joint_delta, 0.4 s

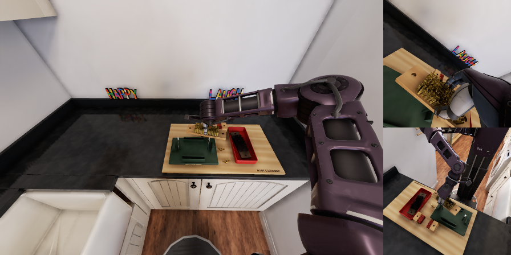R joints 107 31 -121 104 -121 68 -79, 558 -110 193, 0 0 -100, 95 -31 0, 44, tips 13 11 105, 19 67 105, 5 67 105, -8 36 47, -18 35 43. Torso joints 807. Camera 133 -8 622, 71 -5 -70, -7 -100 0

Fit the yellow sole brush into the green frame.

R454436512463468439452485t503535489i499480496m500481495r500500500l500499501
